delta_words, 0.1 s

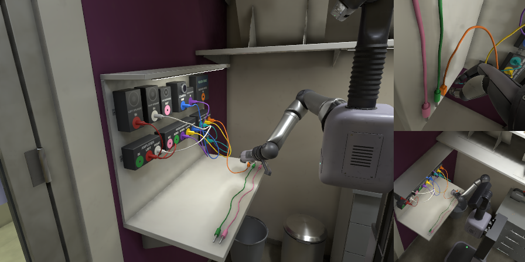R 230 497 1060, 22 62 75, -96 0 28, 6, tips 13 26 105, 13 52 106, 5 37 62, -8 34 55. Base. Camera 534, -1 30 96, 100 4 0

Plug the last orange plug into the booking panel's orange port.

R right 3 down 22 away 9 ccw 3 close 1t500500500i500500500m500500500r500500500
